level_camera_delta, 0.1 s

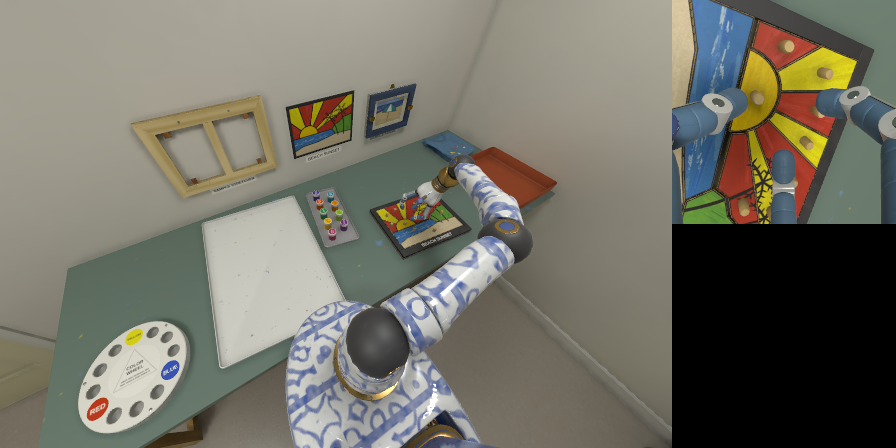R 295 685 630, -39 91 11, -21 -20 96, 52, tips 0 -36 146, 29 16 147, -29 16 146. Base. Head -29 51. Camera 801, 0 78 63, 100 0 0

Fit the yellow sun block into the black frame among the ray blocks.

R502460499500500500508t500497500i504503500m495503500 B500500500
